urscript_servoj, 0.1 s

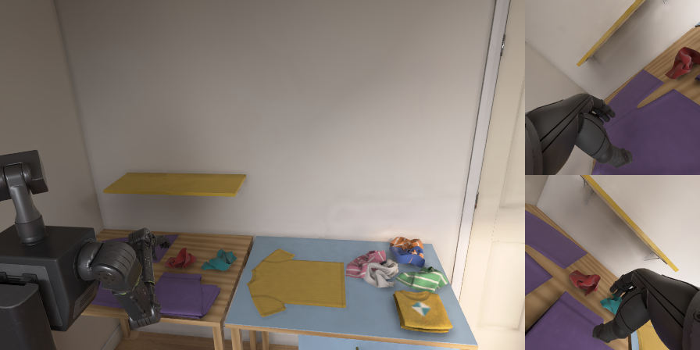R joints 20 -1 -23 105 -15 -77 24, 573 -76 1031, 24 -1 -97, 97 -5 24, 57, tips 13 4 105, 18 74 106, 3 75 105, -10 75 102, -23 76 91. L joints 4 14 -2 123 1 -78 17, 508 247 1029, 23 4 -97, -96 -15 -24, 57, tips 13 -4 105, 18 -74 106, 3 -74 105, -10 -75 102, -23 -76 91. Torso joints 865. Base. Camera -735 -792 1906, 92 17 -36, 17 -98 -5
servoj([0.3432, -0.0219, -0.3935, 1.8240, -0.2617, -1.3412, 0.4267]) # right
rq_move(73) # right
set_thumb([0.013, 0.004, 0.105]) # right
set_index([0.018, 0.074, 0.106]) # right
set_middle([0.003, 0.075, 0.105]) # right
set_ring([-0.010, 0.075, 0.102]) # right
set_little([-0.023, 0.076, 0.091]) # right
servoj([0.0769, 0.2377, -0.0436, 2.1537, 0.0176, -1.3552, 0.2938]) # left
rq_move(74) # left
set_thumb([0.013, -0.004, 0.105]) # left
set_index([0.018, -0.074, 0.106]) # left
set_middle([0.003, -0.074, 0.105]) # left
set_ring([-0.010, -0.075, 0.102]) # left
set_little([-0.023, -0.076, 0.091]) # left
set_torso([0.865])
set_base([0.000, 0.000, 0.0000])

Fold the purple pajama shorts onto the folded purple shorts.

servoj([0.3419, -0.0184, -0.3970, 1.8225, -0.2615, -1.3376, 0.4322]) # right
set_ring([-0.010, 0.074, 0.102]) # right
set_little([-0.023, 0.076, 0.092]) # right
servoj([0.0755, 0.2368, -0.0427, 2.1536, 0.0173, -1.3537, 0.2926]) # left
set_middle([0.003, -0.075, 0.105]) # left
set_little([-0.023, -0.076, 0.092]) # left
set_torso([0.862])
set_base([0.000, 0.000, -0.0001])
